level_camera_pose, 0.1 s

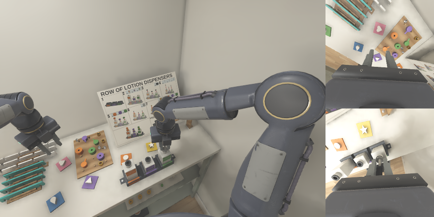R 10 567 354, 0 100 0, 99 0 17, 20. L -426 515 318, 0 100 0, 48 0 88, 35. Base. Camera 697, 0 69 72, 100 0 0
R502642338500600500599500517020 L394629330500600500548500588035 B500500500

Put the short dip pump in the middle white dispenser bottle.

R502641338500600500599500517020
